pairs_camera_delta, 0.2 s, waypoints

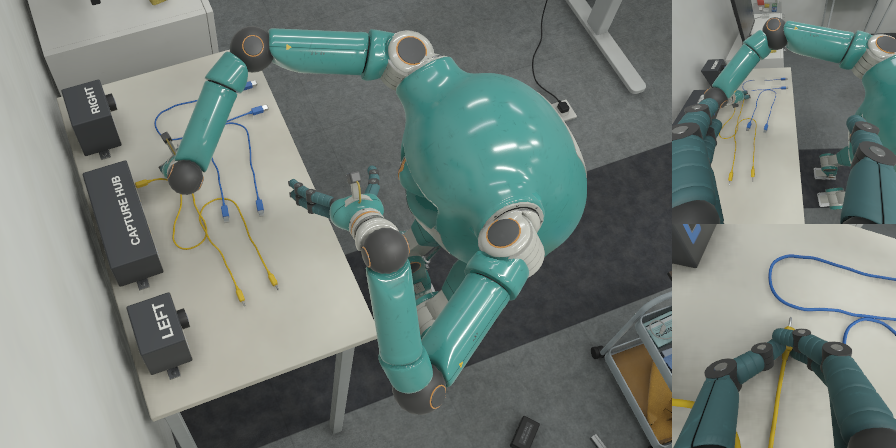R -365 -158 1895, -23 -26 94, 86 -51 7, 0, tips 0 -7 143, 12 -3 142, -12 14 147. L -3 -76 1452, -34 -50 79, 94 -24 25, 126, tips 0 75 145, 12 -74 147, -12 -74 147. Base. Camera 1621, 3 -48 -88

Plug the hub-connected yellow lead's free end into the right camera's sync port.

R: position x=+0 y=+0 z=+1 rotation rx=-0.1 ry=+0.0 rz=+0.1 grip=+1 thumb thumb_x=+0 thumb_y=+28 thumb_z=-18 index index_x=+0 index_y=-16 index_z=-11 middle middle_x=+0 middle_y=-32 middle_z=-18 | L: position x=+0 y=+0 z=+0 | base forward=+0 left=+0 turn_left=+0.0
